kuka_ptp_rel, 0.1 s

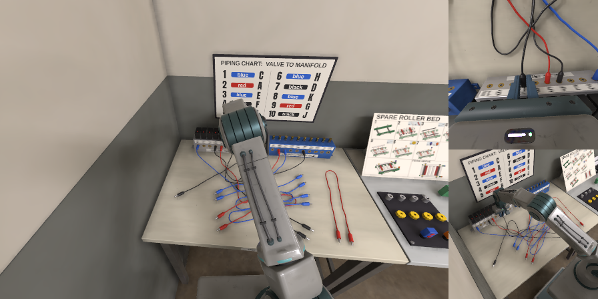R joints -20 51 -22 72 19 50 2, 726 85 83, 18 -1 -98, 9 100 0, 12. Torso joints 507. Base. Camera 8 148 706, 75 -2 -66, -2 -100 0

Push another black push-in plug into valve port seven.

PTP_REL {A1 0.22, A2 0.79, A3 0.31, A4 0.06, A5 0.17, A6 -0.89, A7 -0.14}
GRIP(0.1)
